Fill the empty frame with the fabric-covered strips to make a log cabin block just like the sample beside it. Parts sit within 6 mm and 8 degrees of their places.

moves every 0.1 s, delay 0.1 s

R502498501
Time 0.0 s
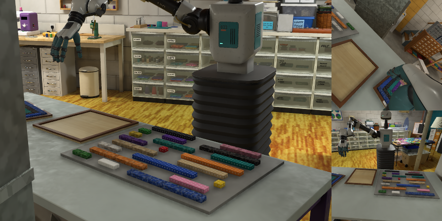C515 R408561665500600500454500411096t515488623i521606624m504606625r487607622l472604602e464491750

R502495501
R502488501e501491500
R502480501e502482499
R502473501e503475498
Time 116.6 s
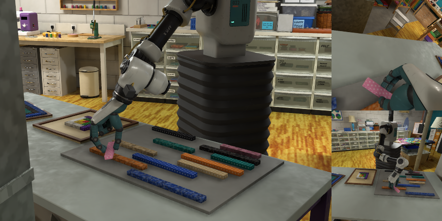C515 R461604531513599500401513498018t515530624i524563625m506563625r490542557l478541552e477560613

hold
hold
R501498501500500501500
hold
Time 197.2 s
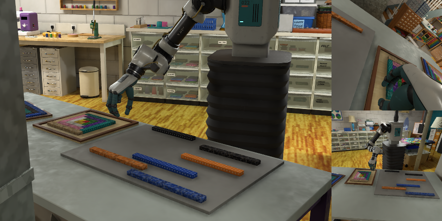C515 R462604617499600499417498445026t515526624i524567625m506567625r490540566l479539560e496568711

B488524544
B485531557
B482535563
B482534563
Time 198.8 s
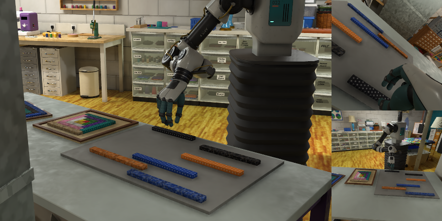C515 R508604591499600498436498423026t515526624i524567625m506567625r490540566l479539560e513568690

R501504499
R503510500
R503513500
R502513500
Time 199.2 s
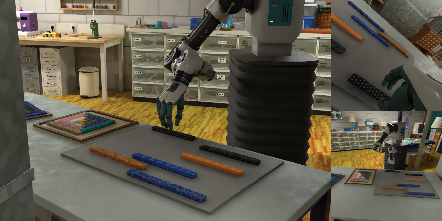C515 R508608591499600499436498423026t515526624i524567625m506567625r490540566l479539560e517571691

R501510499
R501507499
R501503499
hold
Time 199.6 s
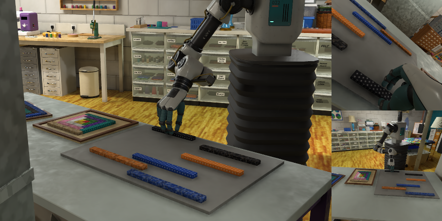C515 R508611591499600498436498423026t515526624i524567625m506567625r490540566l479539560e519573691

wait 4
R501499499
hold
R501499499
hold
hold
Rt500505500i500495500m500495500
hold
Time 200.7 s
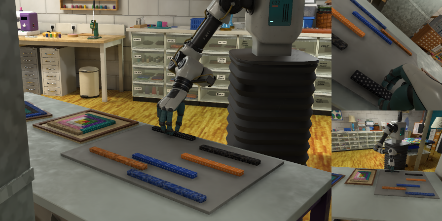C515 R508612591499600498436498423024t515527624i524566625m506566625r490540566l479539560e520573691

Rt500505500i500495500m500495500
Rt500501500i500499500m500499500
Rt501505499i499497499m500498499r500500499l500500499
Rt501508498i499496499m500497498r500500497l500500497
R501497499
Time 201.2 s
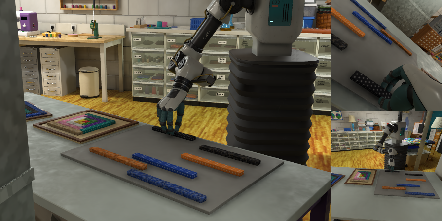C515 R508611591499600498436498423019t515529625i524563626m506563626r490540566l479539559e520573691

R501493499t501508498i500495499m500496499r500500497l501500497
R501488499r500500497l501500498
R501485500t500508498l500500498
R499485500500502501500r500500497l500500498
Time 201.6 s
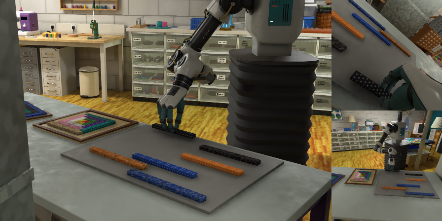C515 R508608590499600498436498423018t515530624i524562626m506563626r490540561l479539555e517571690

R496488501500504501500
R491490501500508501500t501508498r500501498l500501498
R485492503500512501500
R480494504500515502500
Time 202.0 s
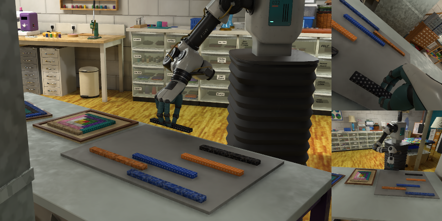C515 R504604591497600498428497431018t515530624i524562626m506563626r491541559l479540553e513569689

R476496505500518502500r499501499l500501499
R475497504500519502500
R475498504500519503500
R475499505500519503500
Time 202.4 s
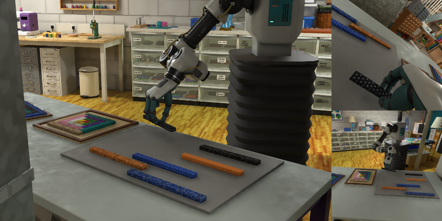C515 R493603593494600499413495452018t515530624i524562626m506563626r490542558l478541552e511567686

R475499505500519503500
R475498505500520502500
R475498505500520502500
R475498505500519503500
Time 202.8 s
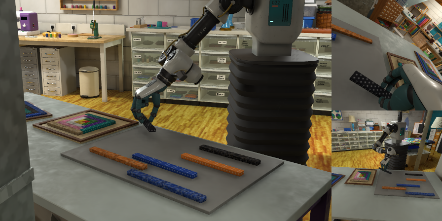C515 R482603596491600501403492478018t515530624i524562626m506563626r490542558l478541552e509566681

R475499505500519503500
R476499505500519503500
R475499505500519502500
R475498505500519502500
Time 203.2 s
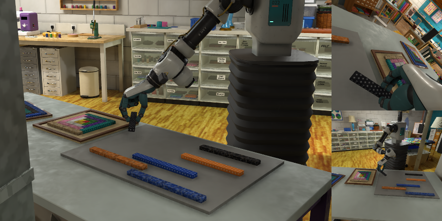C515 R472603598489599503401489502018t515530624i524562626m506563626r490542558l478541552e509567677

R474498505500520503500
R475498505500520503500
R476499505500519502500
R475499505500519502500
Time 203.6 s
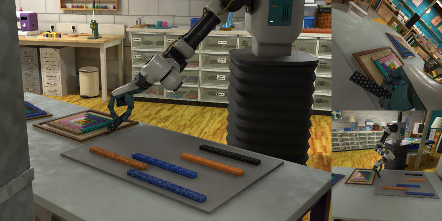C515 R460603600487599507407486533018t515530624i524562626m506563626r490542558l478541552e509566667

R475500505500519503500
R476501504500518503500
R479503504500516502500
R484505504500512502500
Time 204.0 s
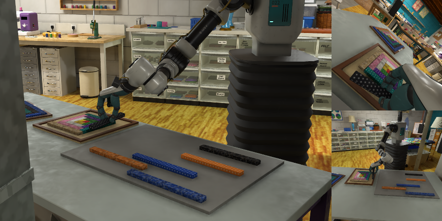C515 R449604602487599510419483556018t515530624i524562626m506563626r490542558l478541552e511564656

R489506503500508502500
R494504502500505501500
hold
hold
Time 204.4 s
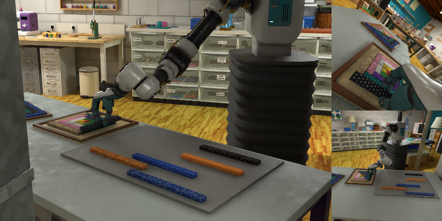C515 R446607602487598511424482563018t515530624i524562626m506563626r490542558l478541552e512563652

hold
hold
Rt502508498r500501499
R501498501
R501497502
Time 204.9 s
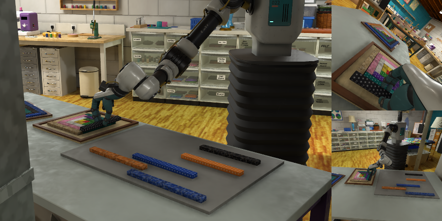C515 R446607602486598511424482563018t516530625i524562626m506563626r490542557l478541552e512564652

hold
R501498501
hold
R501499500500500501500
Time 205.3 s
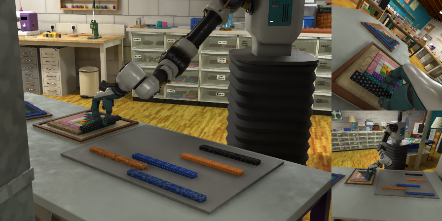C515 R446607603486598511424482563018t516530625i524562626m506563626r490543557l478541552e512563653

R502504500503500504500
R502510500505500507500
R501509501504500506500
R499504503503500504500
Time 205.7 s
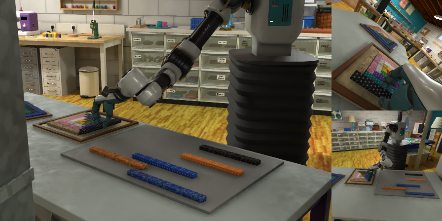C515 R446610603480597516426474562018t516530625i524562626m506563626r490543557l478541552e516566650

R498501504
R498500503
R499499502
R501499500
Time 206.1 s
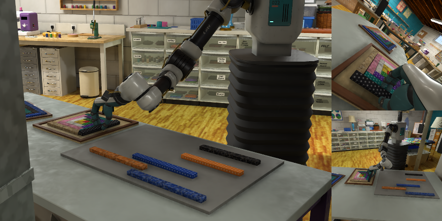C515 R444611604478596518426472561018t516530625i524562626m506563626r490543557l478541552e516566649

hold
hold
hold
Rt500506499i499496499m500497499
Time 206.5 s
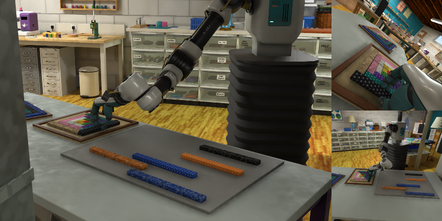C515 R445611604478596518426472561018t516530625i524562626m506563626r490543557l478541552e516566649

Rt500502500i500499500m500499500
Rt500499500i500501500m500501500
Rt500497500i500503500m500503500
Rt500496500i500504500m500505500
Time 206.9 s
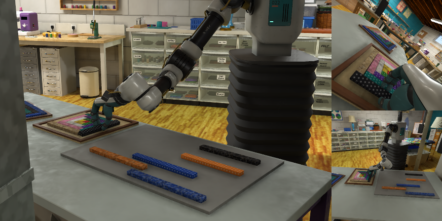C515 R445611604478596518426472561021t515528625i524564626m506564626r490543557l478541552e516566649

R501498501m500504500
Rt500499500i500503500r500499501l500500501
Rr500498503
R501497501r500498503l500499502
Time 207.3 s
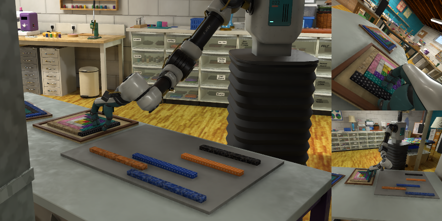C515 R445611604478596517426472561027t515525625i524568626m506568626r490541558l478541553e516566649

R501492501t500501500r500498503l501498503
R502486500500499500500i500499500r500498503l501498503
R507483497500497500500r500500502l500500502
R515484493500494499500r500500502l500500502
